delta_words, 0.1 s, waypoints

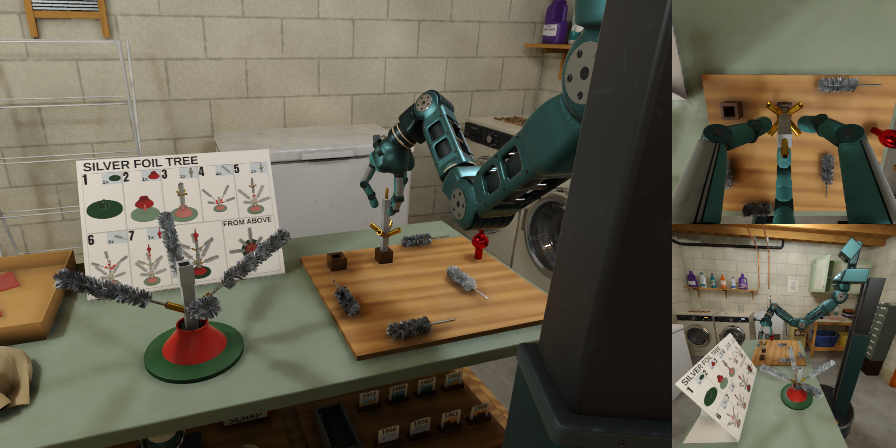R 120 366 1050, -5 98 16, 98 9 -20, 37, tips 0 -26 153, 24 14 152, -24 14 152. Base. Camera 526, 0 37 93, 100 -1 0

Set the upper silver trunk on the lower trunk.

R up 1 tipaway 0 close 18t500509497i490494496m510494496 B500500500
